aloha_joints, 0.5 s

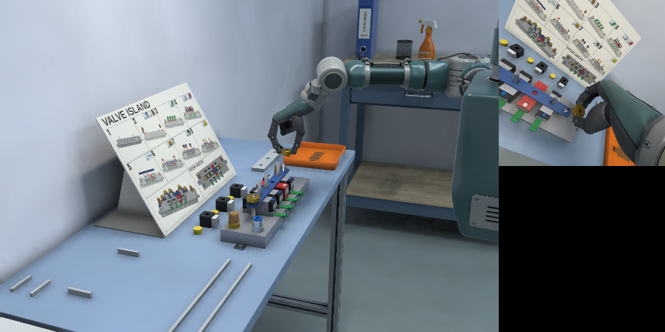R joints 78 78 -78 103 73 -56 24, 556 -356 127, 1 0 -100, 100 9 1, 22, tips 15 28 124, 23 65 125, 6 65 125, -10 43 56, -22 42 51. Torso joints 632. Base. Camera 52 859 556, 42 -84 -34, -89 -45 -1
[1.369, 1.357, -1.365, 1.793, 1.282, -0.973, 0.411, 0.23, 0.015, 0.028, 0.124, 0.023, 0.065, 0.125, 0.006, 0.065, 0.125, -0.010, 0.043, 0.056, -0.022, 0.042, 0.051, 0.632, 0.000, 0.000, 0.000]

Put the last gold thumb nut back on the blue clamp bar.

[1.348, 1.335, -1.371, 1.814, 1.238, -0.962, 0.466, 0.08, 0.016, 0.041, 0.121, 0.022, 0.058, 0.124, 0.006, 0.059, 0.123, -0.010, 0.043, 0.056, -0.021, 0.041, 0.051, 0.632, 0.000, 0.000, 0.000]
